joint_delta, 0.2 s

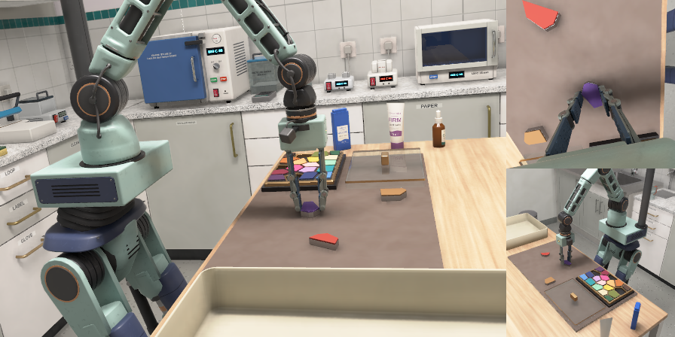R joints -15 33 -14 114 14 34 79, 474 28 46, 0 0 -100, -100 -5 0, 39. Torso joints 417. Base. Camera 683 -1064 447, -28 92 -27, 96 25 -12

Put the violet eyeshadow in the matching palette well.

R492472493498487529501497
